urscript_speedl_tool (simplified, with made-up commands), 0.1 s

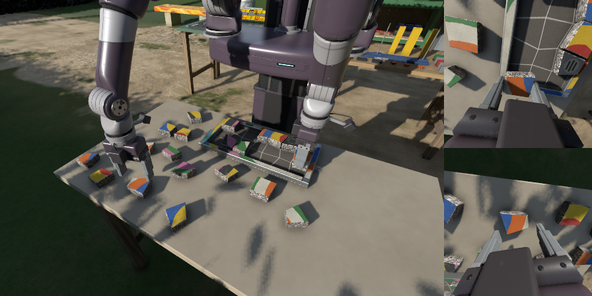R -253 456 433, 0 100 0, -97 -1 23, 76. L 241 446 487, 0 100 0, 49 0 87, 57. Base. Camera 1322, -1 64 76, 100 1 0

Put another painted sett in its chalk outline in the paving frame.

right: speedl(in_tool([0.012, -0.009, 0.024, 0.00, 0.00, 0.00]), a=5)
right: rq_move(48)
left: speedl(in_tool([0.004, 0.005, 0.011, 0.00, 0.00, 0.00]), a=5)
left: rq_move(134)
set_base([0.000, 0.000, 0.00])
